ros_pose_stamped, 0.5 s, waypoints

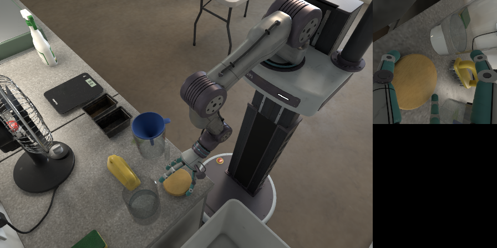R 437 -42 55, 79 -9 -60, 21 -89 41, 119, tips 0 -68 123, 60 34 123, -59 34 123. Camera 674 256 858, -43 -44 -79, -73 68 2
pose: {position: {x: 0.4365, y: -0.0418, z: 0.0549}, orientation: {x: 0.875, y: 0.188, z: 0.423, w: 0.143}}
gripper: {position: 0.1193}
thumb: {thumb_x: 0.0000, thumb_y: -0.0680, thumb_z: 0.1226}
index: {index_x: 0.0596, index_y: 0.0344, index_z: 0.1225}
middle: {middle_x: -0.0592, middle_y: 0.0342, middle_z: 0.1228}

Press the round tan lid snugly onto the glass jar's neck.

pose: {position: {x: 0.4386, y: -0.0424, z: 0.0466}, orientation: {x: 0.875, y: 0.188, z: 0.422, w: 0.143}}
gripper: {position: 0.1085}
thumb: {thumb_x: 0.0000, thumb_y: -0.0720, thumb_z: 0.1218}
index: {index_x: 0.0397, index_y: 0.0227, index_z: 0.1234}
middle: {middle_x: -0.0558, middle_y: 0.0316, middle_z: 0.1232}
